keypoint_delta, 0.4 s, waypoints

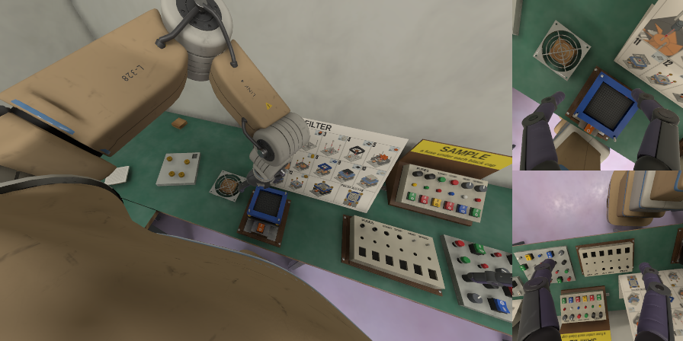R 440 339 -19, 0 100 0, -88 0 47, 126, tips 0 -74 146, 0 74 147. L 8 503 291, -9 96 28, 95 0 30, 104, tips 0 61 146, 0 -60 147. Base. Head 28 55. Camera 650, 0 82 57, 100 0 0

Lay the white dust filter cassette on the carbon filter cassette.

R499500500501499500501501500i500500500 L453481520487502508491498474t500501500i500500500 B500500500
